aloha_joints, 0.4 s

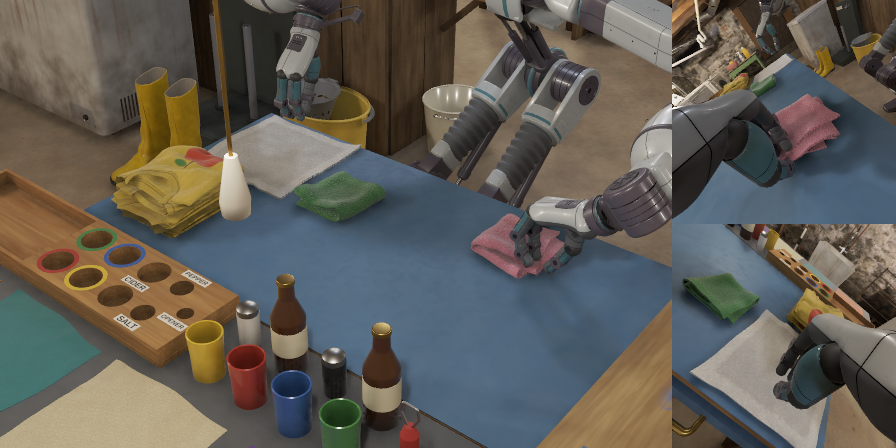R joints 119 41 -82 132 54 -83 71, 608 4 881, 1 0 -100, 94 35 1, 10, tips 21 43 153, 29 74 154, 6 73 154. L joints 60 86 -30 75 138 -88 -96, 572 660 828, 4 -22 -97, -19 96 -22, 13, tips 22 -41 153, 30 -74 155, 6 -74 154. Torso joints 291. Base. Camera 1669 1528 1805, -50 -67 -55, -79 62 -3
[1.045, 1.508, -0.521, 1.308, 2.411, -1.537, -1.675, 0.11, 0.022, -0.041, 0.153, 0.030, -0.074, 0.155, 0.006, -0.074, 0.154, 2.081, 0.712, -1.440, 2.312, 0.934, -1.448, 1.239, 0.08, 0.021, 0.043, 0.153, 0.029, 0.074, 0.154, 0.006, 0.073, 0.154, 0.291, 0.000, 0.000, 0.000]

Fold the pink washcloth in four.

[1.045, 1.507, -0.521, 1.317, 2.408, -1.529, -1.667, 0.01, 0.022, -0.043, 0.153, 0.030, -0.069, 0.154, 0.006, -0.070, 0.154, 2.081, 0.711, -1.440, 2.312, 0.934, -1.448, 1.239, 0.09, 0.022, 0.043, 0.153, 0.029, 0.074, 0.154, 0.006, 0.073, 0.154, 0.291, 0.000, 0.000, 0.000]
